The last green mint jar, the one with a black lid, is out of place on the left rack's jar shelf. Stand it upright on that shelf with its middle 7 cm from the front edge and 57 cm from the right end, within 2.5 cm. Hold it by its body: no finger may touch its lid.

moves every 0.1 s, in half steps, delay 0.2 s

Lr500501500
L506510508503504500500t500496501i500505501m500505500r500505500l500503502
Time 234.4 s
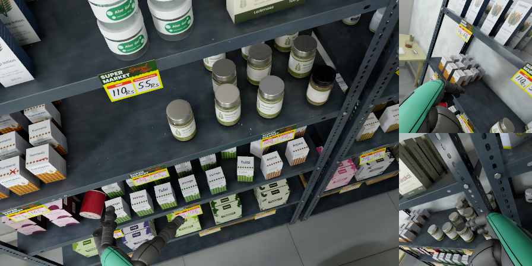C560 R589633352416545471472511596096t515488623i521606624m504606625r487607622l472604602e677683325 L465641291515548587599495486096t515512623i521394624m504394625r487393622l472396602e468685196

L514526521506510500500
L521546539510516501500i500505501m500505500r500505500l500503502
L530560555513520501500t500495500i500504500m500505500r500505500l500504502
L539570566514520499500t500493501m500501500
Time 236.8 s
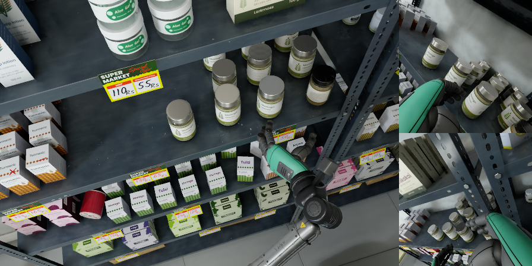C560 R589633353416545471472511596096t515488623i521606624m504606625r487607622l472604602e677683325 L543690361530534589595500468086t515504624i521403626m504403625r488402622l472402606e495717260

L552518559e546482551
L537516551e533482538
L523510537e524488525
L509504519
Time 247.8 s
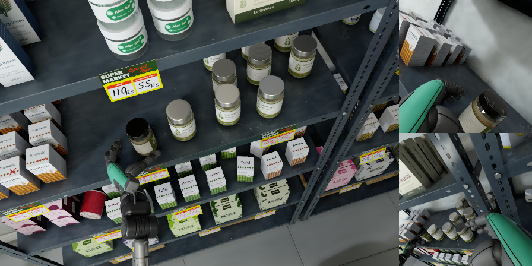C560 R589633353416545471472511596096t515488623i521606624m504606625r487607622l472604602e677683325 L441695347529534589595500469094t515508624i521399626m504399626r487399622l472399604e466690211

L494480442
L496488463
L498494485
L500500497
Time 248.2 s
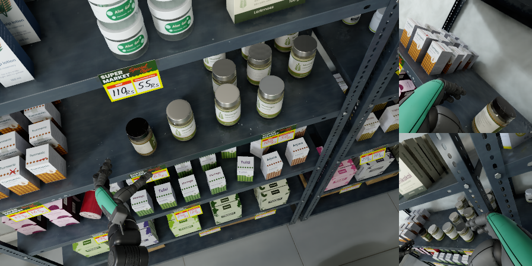C560 R589633352416545471472511596096t515488623i521606624m504606625r487607622l472604602e677683325 L439690333529534589595500469094t515508624i521399626m504399626r487399622l472399604e466677199

hold
hold
hold
hold
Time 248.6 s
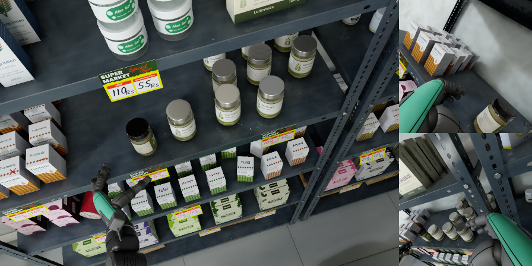C560 R589633353416545471472511596096t515488623i521606624m504606625r487607622l472604602e677683325 L439690332529534589595500469094t515508624i521399626m504399626r487399622l472399604e466677199

hold
hold
hold
hold
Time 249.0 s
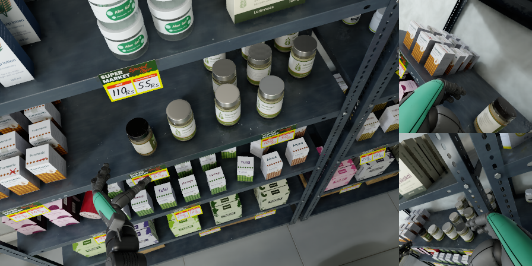C560 R589633352416545471472511596096t515488623i521606624m504606625r487607622l472604602e677683325 L439690332529534589595500469094t515508624i521399626m504399626r487399622l472399604e466677199

hold
hold
hold
hold
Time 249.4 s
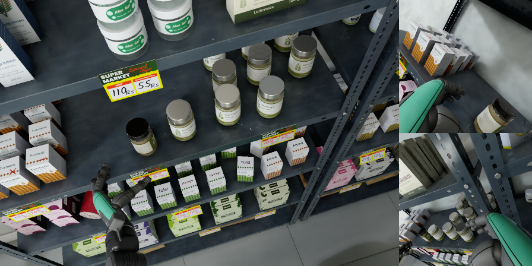C560 R589633352416545471472511596096t515488623i521606624m504606625r487607622l472604602e677683325 L439690332529534589595500469094t515508624i521399626m504399626r487399622l472399604e466677199

done
